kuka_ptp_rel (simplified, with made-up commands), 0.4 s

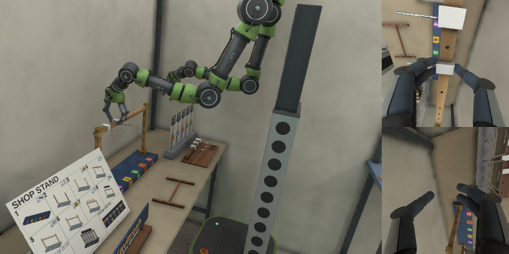R joints -16 -1 105 -26 -51 -157, 579 -145 330, 31 -12 -94, -95 3 -31, 43, tips 0 -30 145, 12 30 146, -12 29 147. L joints 20 15 91 13 -70 163, 589 381 324, -3 -4 -100, 100 5 -3, 28, tips 0 23 145, 12 -23 146, -12 -23 147. Torso joints 823. Base. Camera -125 1424 794, 30 -88 -36, -93 -36 10

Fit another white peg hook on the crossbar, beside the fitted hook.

R: PTP_REL {A1 -2.10, A2 -3.93, A3 4.61, A4 0.52, A5 -4.04, A6 0.07}
L: PTP_REL {A1 0.01, A2 -0.05, A3 0.10, A4 0.01, A5 -0.04, A6 0.00}
L: GRIP(27.7)
L: SET_thumb({thumb_x 0.0, thumb_y 8.4, thumb_z 1.8})
L: SET_index({index_x 0.0, index_y -6.8, index_z 1.5})
L: SET_middle({middle_x 0.0, middle_y -7.6, middle_z 1.9})
